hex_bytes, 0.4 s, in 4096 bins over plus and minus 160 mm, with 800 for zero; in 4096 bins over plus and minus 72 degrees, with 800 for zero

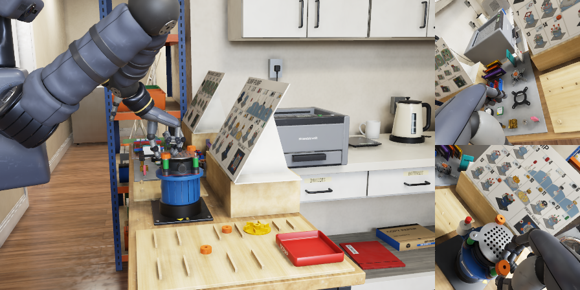R -144 252 1142, 3 100 3, 86 -4 51, 30, tips 15 25 124, 23 70 125, 7 69 126, -10 40 66, -21 39 59. L -320 206 1514, 0 100 0, -85 0 -53, 96, tips 15 12 123, 21 -106 124, 4 -106 125, -13 -107 122, -28 -104 102. Base. Camera 446, 0 20 98, 100 1 0

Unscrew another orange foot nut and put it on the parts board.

7F78047FB8087CCD6EAFF800800800800800800800800800800800800800800800800800800800800800000800800800800800800800800800800800800800800800800800800
